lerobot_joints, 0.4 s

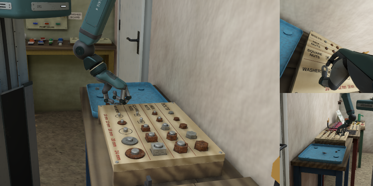R joints -8 74 129 -62 3, 403 63 101, 2 4 -100, 100 9 2, 10, tips 17 29 107, 18 63 108, 6 44 65. Torso joints 906. Base. Camera 817 -826 486, -32 89 -32, 93 36 5
{"j1.pos": -7.7, "j2.pos": 74.1, "j3.pos": 129.4, "j4.pos": -61.7, "j5.pos": 3.4, "grip.pos": 10, "thumb_x.pos": 17.2, "thumb_y.pos": 28.7, "thumb_z.pos": 107.1, "index_x.pos": 17.9, "index_y.pos": 63.0, "index_z.pos": 108.0, "middle_x.pos": 6.1, "middle_y.pos": 44.4, "middle_z.pos": 64.7, "t1.pos": 905.9, "forward.pos": 0.0, "left.pos": 0.0, "turn_left.pos": 0.0}

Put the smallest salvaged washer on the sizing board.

{"j1.pos": -2.0, "j2.pos": 75.1, "j3.pos": 125.2, "j4.pos": -59.0, "j5.pos": 2.5, "grip.pos": 8, "thumb_x.pos": 17.2, "thumb_y.pos": 29.7, "thumb_z.pos": 106.1, "index_x.pos": 17.9, "index_y.pos": 60.0, "index_z.pos": 107.0, "middle_x.pos": 6.1, "middle_y.pos": 44.3, "middle_z.pos": 65.2, "t1.pos": 906.0, "forward.pos": 0.2, "left.pos": 0.0, "turn_left.pos": 0.0}
